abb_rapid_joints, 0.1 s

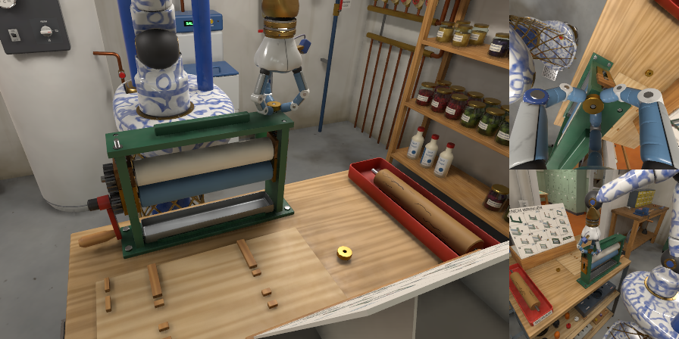R joints 8 11 40 114 -8 58 39, 397 175 238, 0 0 -100, 100 -6 0, 26, tips 0 -21 132, 17 9 133, -18 14 133. Torso joints 584. Base. Camera 987 -125 519, -77 34 -54, 39 92 2
MoveAbsJ [8.3,11.0,39.8,113.5,-8.4,58.4,38.8], vmax, fine, tool0;
g_MoveTo 25.7;
Set_thumb [0.0,-21.1,132.3];
Set_index [16.6,8.7,132.8];
Set_middle [-18.2,13.6,132.8];
Set_torso [584.4];
Set_base [0.0,0.0,0.0];

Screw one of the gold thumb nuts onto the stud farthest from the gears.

MoveAbsJ [5.3,10.4,36.2,113.6,-7.2,58.4,60.6], vmax, fine, tool0;
g_MoveTo 8.0;
Set_thumb [0.0,-6.7,122.9];
Set_index [-1.8,-1.1,116.7];
Set_middle [2.4,-1.4,116.7];
Set_base [0.0,-0.2,0.0];
